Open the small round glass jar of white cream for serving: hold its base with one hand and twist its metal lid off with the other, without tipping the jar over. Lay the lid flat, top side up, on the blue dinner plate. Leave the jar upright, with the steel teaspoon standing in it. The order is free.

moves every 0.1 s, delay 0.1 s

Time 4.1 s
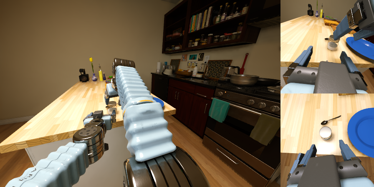C518 R463549370467575557587500550078e505541268 L455561360482514597598500518094e452548225

R497496500502502501500e494500496 L507497518506503501500
L502497507
R501498499
hold
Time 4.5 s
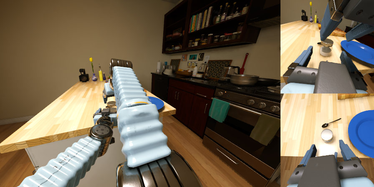C518 R462548370467573560588500548078e503541267 L458561366486507599599500514094e451550230

hold
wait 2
R501497498 L500497498
hold
R501497497 L500497498
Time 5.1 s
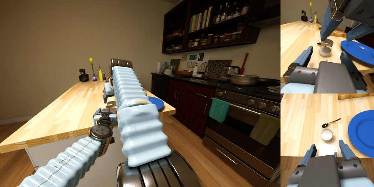C518 R462548370467573560588500548078e503541267 L458561366486507599599500514094e451550230

R501498498
hold
hold
L499504508
L497511518
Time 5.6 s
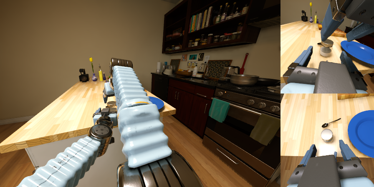C518 R463548370467573560588500548078e504541267 L458561366486507599599500514094e451550231

L495516526
L495514528
L496510526
L497508525
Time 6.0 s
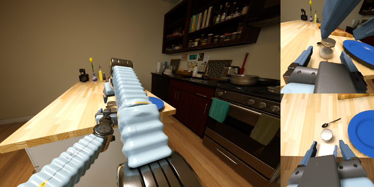C518 R463548370467573560588500548078e504541267 L456567376486507599599500514094e451557241

L497504522
L498503520
L499500512
L500499504
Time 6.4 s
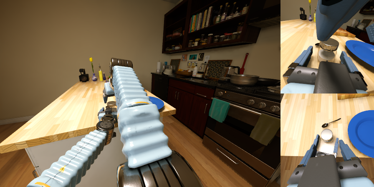C518 R463548370467573560588500548078e504541267 L455569385486507599599500514094e453563248

hold
L501497498500500500460
L500498499500500500460
L500498499500500500460
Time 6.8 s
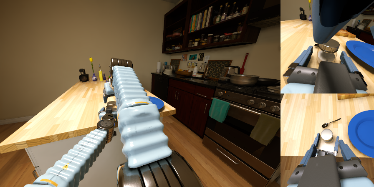C518 R463548370467573560588500548078e504541267 L455569386486507599599500514080e453563248

L500498499500500500460
L501498498500500500460
L501498498500500500490
L501498498501500500490
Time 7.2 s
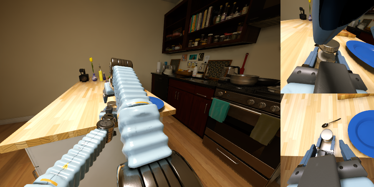C518 R463548370467573560588500548078e504541267 L455569386486507599599500514059e453563248

L500498499501500500490
hold
hold
hold
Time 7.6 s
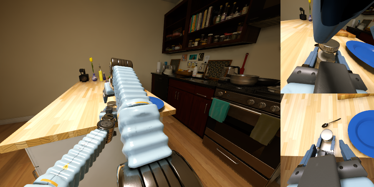C518 R463548370467573560588500548078e504541267 L455569386486507599599500514058e453563248

hold
hold
R495506507501505500500
R489514516501510500500
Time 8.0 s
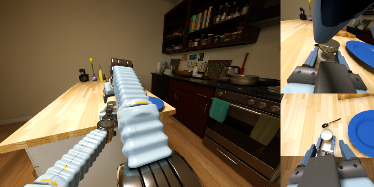C518 R462548371468573560588500547078e503541267 L455569386486507599599500514058e453563248

R485521524500515500500
R485522526500518500500
R488518525500524500500
R491512521501528500500e451504509
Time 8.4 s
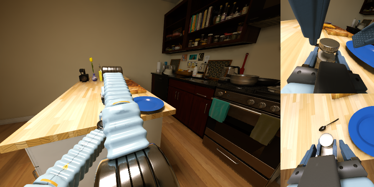C518 R457556379480573565596500529078e492540271 L455569386486507599599500514058e453563248

R495505515501526500500e453506508
R498502511501521500460
R500499505500512501460
R501499501500505501460
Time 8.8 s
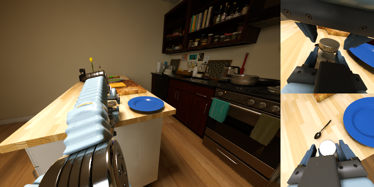C518 R456559386502573568600500497066e477542274 L455569386486507599599500514058e453563248

R501498498500501500460
R500498498501500500490 L501498499500500500500
R500498498500500500490
R500498498500499500490
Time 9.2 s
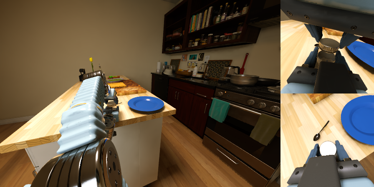C518 R456559386504573568600500495054e477543274 L455569386486507599599500514058e453563248

R500498498500495500500
R499498498500489500500
R499498498500481500500
R498497498500473500500
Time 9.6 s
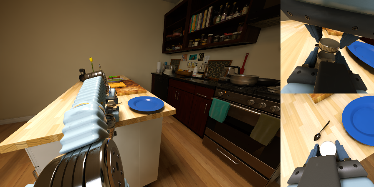C518 R455559386499573568600500502054e482541274 L455569386484507599599500516058e454563248

R497497498500466500500
R496497498500460500500 L501498499
R496498498501458500500e549499525
R496498497501458500500e539502529
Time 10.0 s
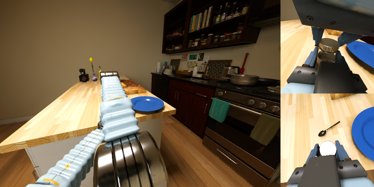C518 R454559385469573561590500545054e502539279 L455569386485507599599500515058e454563248

R497498496501459500500e529503533
R497498496501460500500
R498498496501460500500
R498498496501460500500
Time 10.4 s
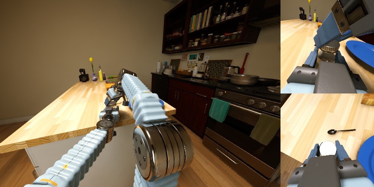C518 R453559384442573536553500585054e511541293 L455569386486507599599500514058e453563248

R499498496501459500500
R500498496501461500500
R500498496501468500500
R500498497501476500518
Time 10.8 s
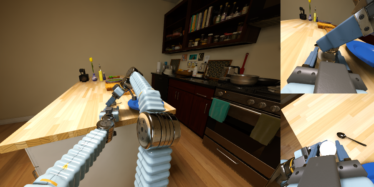C518 R452559383432573502503500600054e509545311 L455569386486507599599500514058e453563248

R500498498501486500500
R501498499
R502497499500509500500
R501497501500522500500
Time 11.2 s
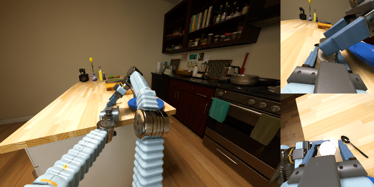C518 R452559382433573491486500599072e508547315 L455569386486507599599500514058e453563248

R501497502500537500500
R501497503500546500500e509485442
R503496503501552500500
R504497503501553500500
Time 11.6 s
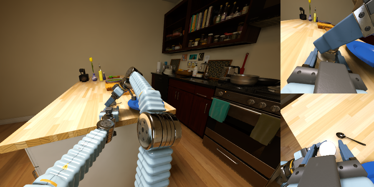C518 R453559384439573529543500590072e511541295 L455569386486507599599500514058e453563248

R504497503501553500500e479493451
R504498502501553501500e463495458
R505498501500553500500e448498466
R505499500500551500500e439502475
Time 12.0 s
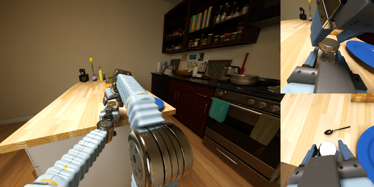C518 R454558385466573559587500550072e499539278 L455569386486507599599500514058e453563248

R504499500500542500500
R503500500501531500460
R503499500501519501460
R502498499500508501460
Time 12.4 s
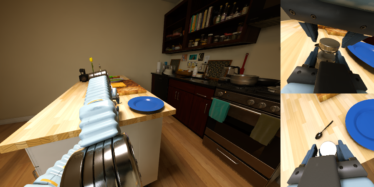C518 R455559386500573569600499500058e481541274 L455569386486507599599500514058e453563248

R500498498500495501490
R499497498500484500490
R498497498500471500490
R497498498500462500500
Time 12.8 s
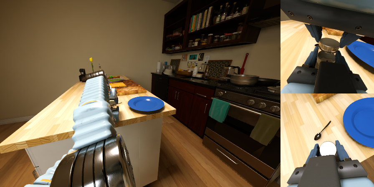C518 R455559386490573568599500515054e489540275 L455569386486507599599500514058e453563248

R496498497500457500500e555498521
R496498497500456500500e545501527
R496498496500455500500e536503533
R497498496500456500500e526505538
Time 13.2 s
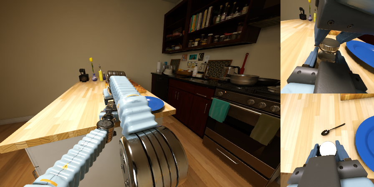C518 R454559385458573554579500561054e508540284 L455569386486507599599500514058e453563248

R498498496500456499500e515506542
R498498495500456499500e505508547
R499498495500456500500
R500498495501457500500
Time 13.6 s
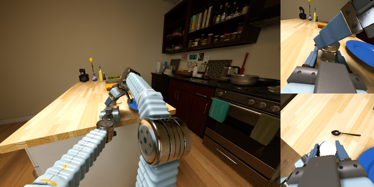C518 R452559383434573517525500597054e512543301 L455569386486508599599500514058e453563248

R500498496501465500500
R501498498501475500518
R501498498500485500500
R501498498500492500500
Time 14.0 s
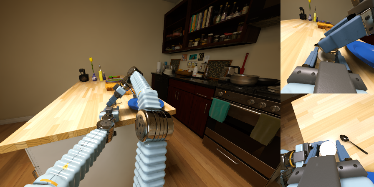C518 R452559383432573492488500599072e508547315 L455569386486507599599500514058e453563248

R501498498
hold
hold
R501498500500511499500
